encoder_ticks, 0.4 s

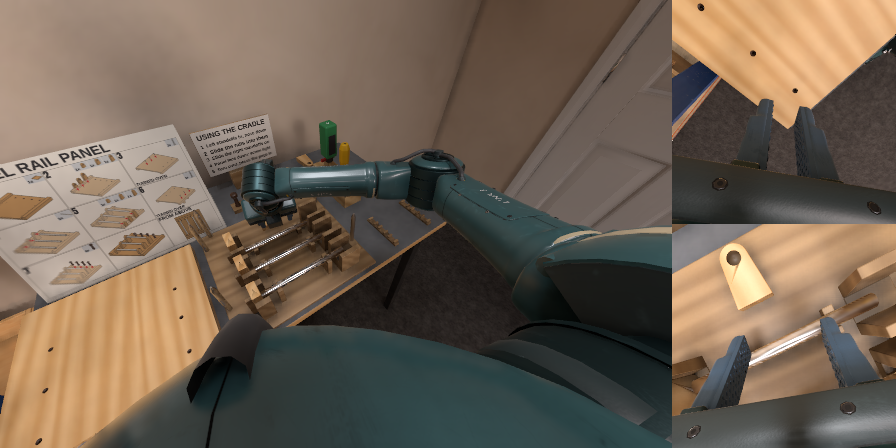R joints 73 15 -86 87 -132 83 73, 546 -18 87, 44 -4 -90, 0 -100 4, 60. L joints 84 100 -85 128 -90 89 -18, 288 418 166, -1 1 -100, -71 -70 0, 20. Torso joints 361. Base. Head -20 48. Camera 103 -27 527, 63 -23 -74, -34 -94 0
2878,2217,1067,3037,543,2989,2879,60,3001,3189,1085,3500,1029,3065,1846,20,361,0,0,2048,1821,2593

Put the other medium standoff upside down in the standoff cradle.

2835,2247,1011,3030,332,2727,2842,60,3001,3189,1084,3500,1029,3065,1845,20,361,0,0,2048,1821,2593
